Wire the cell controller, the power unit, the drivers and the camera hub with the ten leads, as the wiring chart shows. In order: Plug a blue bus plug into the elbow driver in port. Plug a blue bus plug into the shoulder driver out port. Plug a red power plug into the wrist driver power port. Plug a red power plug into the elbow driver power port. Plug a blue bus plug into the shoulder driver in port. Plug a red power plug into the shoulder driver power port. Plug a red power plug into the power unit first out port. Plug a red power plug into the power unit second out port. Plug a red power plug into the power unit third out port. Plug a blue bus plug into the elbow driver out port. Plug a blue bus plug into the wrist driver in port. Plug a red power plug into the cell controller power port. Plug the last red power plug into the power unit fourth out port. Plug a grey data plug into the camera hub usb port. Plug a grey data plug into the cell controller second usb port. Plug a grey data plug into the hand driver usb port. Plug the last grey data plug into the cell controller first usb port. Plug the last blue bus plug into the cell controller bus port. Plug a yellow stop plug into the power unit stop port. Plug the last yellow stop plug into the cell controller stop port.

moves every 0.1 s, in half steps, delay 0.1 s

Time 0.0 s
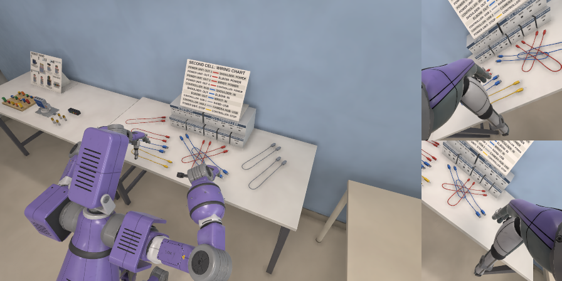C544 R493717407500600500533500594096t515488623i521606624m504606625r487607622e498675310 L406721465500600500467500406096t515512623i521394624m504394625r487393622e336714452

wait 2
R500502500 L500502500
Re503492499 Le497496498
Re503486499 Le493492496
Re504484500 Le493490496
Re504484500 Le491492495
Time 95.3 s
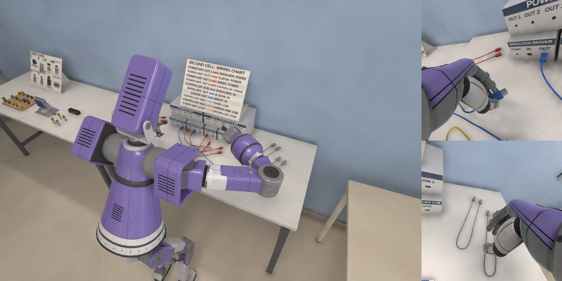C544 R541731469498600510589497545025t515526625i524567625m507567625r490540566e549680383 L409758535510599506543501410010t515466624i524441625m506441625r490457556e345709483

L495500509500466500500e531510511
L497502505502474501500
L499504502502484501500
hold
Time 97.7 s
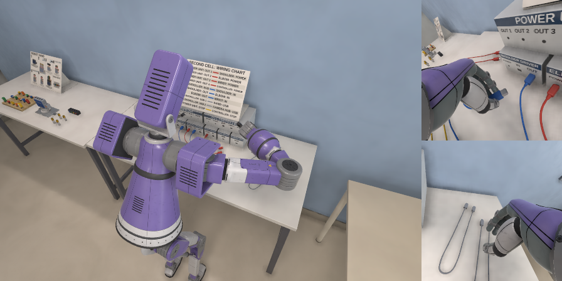C544 R560731476498600510590497544025t515526625i524567625m507567625r490540566e567679390 L427759545508599509563502423009t515466624i525441625m506442625r490457556e369711493

L495494504500482500500
L493492508500472500500
L492492509500468500500
L490494513499466502500
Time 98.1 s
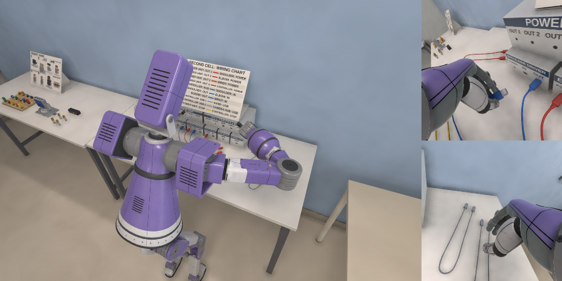C544 R560731476498600510590497544025t515526625i524567625m507567625r490540566e567679390 L425757546506599510576502435009t515466624i525441625m506442625r490457556e373713494

L491500515499468502500
L494510515500470500500
L496518514500474500500
L498522511500482500500
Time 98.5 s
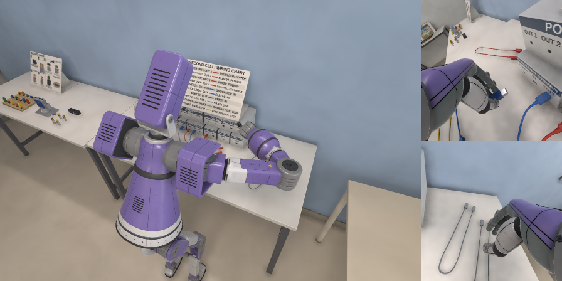C544 R560731476498600510590497544025t515526625i524567625m507567625r490540566e567679390 L424759549504599510588502453009t515466624i525441625m506442625r490457556e379715495

L501516505500490500500
hold
hold
hold
L510500522502502501500
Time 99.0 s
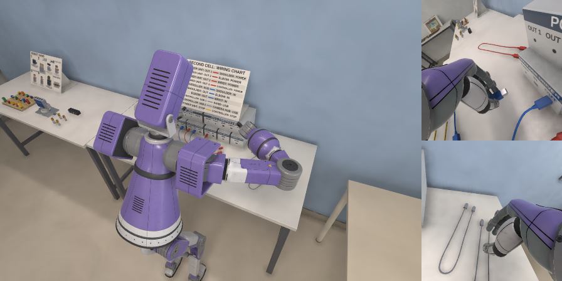C544 R560731476498600510590497544025t515526625i524567625m507567625r490540566e567679390 L424761550503599510590502457009t515466624i525441625m506442625r490457556e381716495

L521500547e533488519
L526500558501502498500e540484524
L523500551501502498500
L517504538501504498500
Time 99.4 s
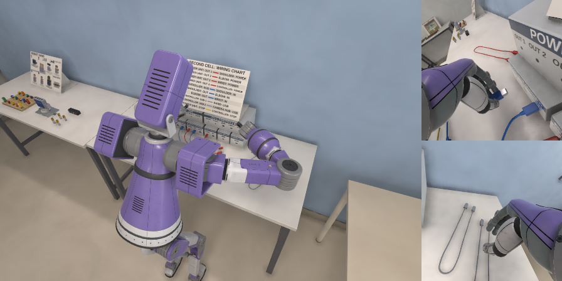C544 R560731476498600510590498544025t515526625i524567625m507567625r490540566e567680390 L428761559504599511590502456009t515466624i525441625m506442625r490457556e389713500

L511510525
L506520513
L503528507
L502530501
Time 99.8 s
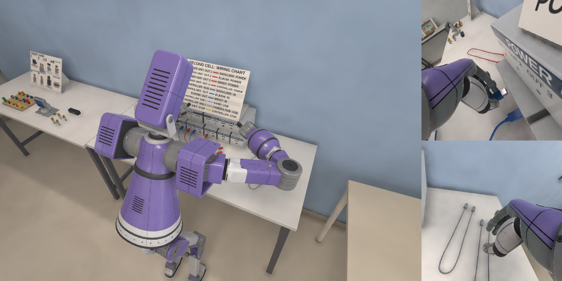C544 R560731476498600510590497544025t515526625i524567625m507567625r490540566e567680390 L430764564504599511589501455009t515466624i525441625m506442625r490457556e392714500

L500526500
L500518500
L501510503
L503504507t503479492i498509497
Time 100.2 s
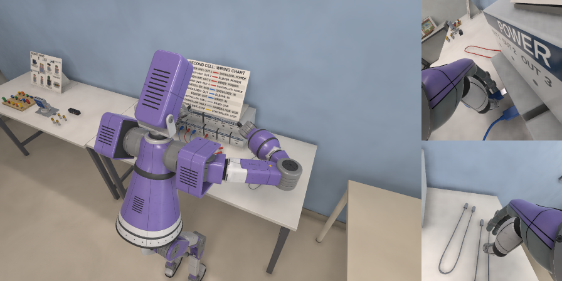C544 R560731476498600510590497544025t515526625i524567625m507567625r490540566e567680390 L430769564504599511589501455009t515466624i525441625m506442625r490457556e393715499

L506500510
L505500508
hold
hold
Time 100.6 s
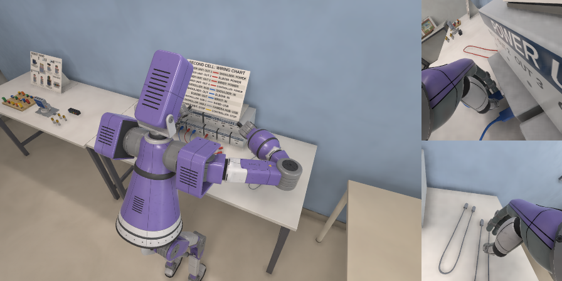C544 R560731476498600510590497544025t515526625i524567625m507567625r490540566e567680390 L431769566504599511589501455010t515466624i524441625m506442625r490457556e395715499

L504498505t504476490i497511496m499513494
L507498509t505470486i497514494m499516492
L507498511t505469486i497515494
L507498511t505469486i497516494
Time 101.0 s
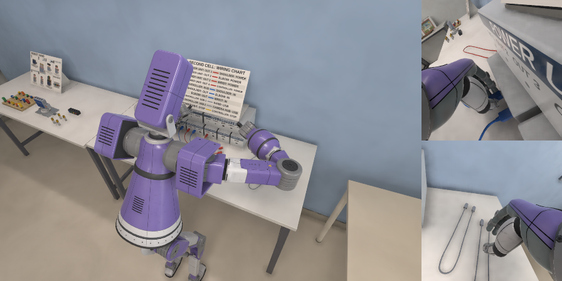C544 R560731476498600510590497544025t515526625i524567625m507567625r490540566e567680390 L431769566504599511589501455009t515465624i524441625m506442625r490457556e396715500

L509498512
L511498513
L512498512
L513498510
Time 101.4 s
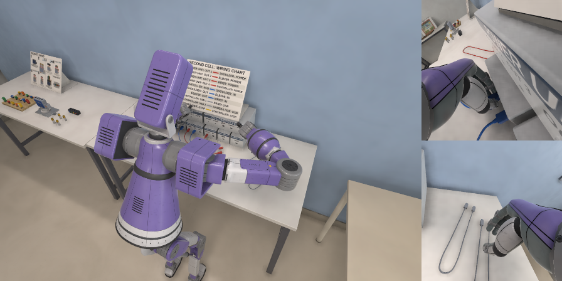C544 R560731476498600510590497544025t515526625i524567625m507567625r490540566e567680390 L432769568504599511589502455009t513465624i522441625m506442625r490457556e398714500

L514498508
L515498506
L515498506
L516498505
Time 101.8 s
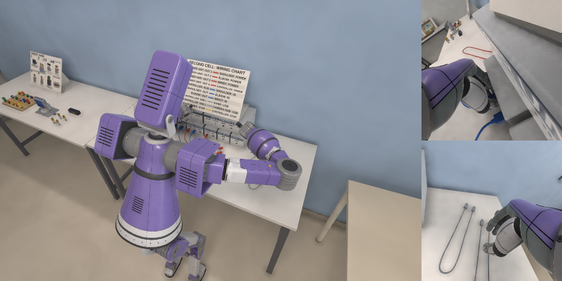C544 R559731476498600510590497544025t515526625i524567625m507567625r490540566e567680390 L432769568503599511590502456009t514465624i522441625m505441625r490457556e399714500

hold
Lm500517491
hold
hold
L508498502m495518490
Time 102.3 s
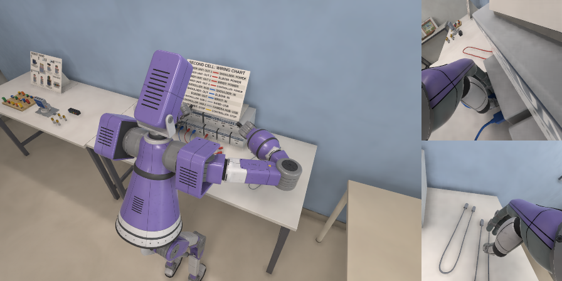C544 R559731476498600510590497544025t515526625i524567625m507567625r490540566e567680390 L432769568503599511590502456009t514465624i523441626m510441625r490457556e399714500

L500500500
L498500496
L498500496
hold
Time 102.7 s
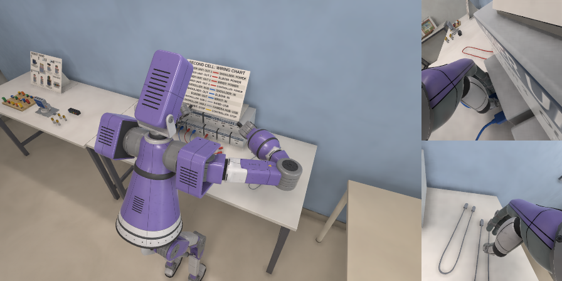C544 R560731476498600510590497544025t515526625i524567625m507567625r490540566e567680390 L432769568504599511589502455009t515465624i523441625m510441625r490457556e397715500

hold
L499500497t503484494i499508497m496510495
Lt499500500i500501500m500501500
Lt500501500i500499500m501499500
Lt500501500i500498500m501498500
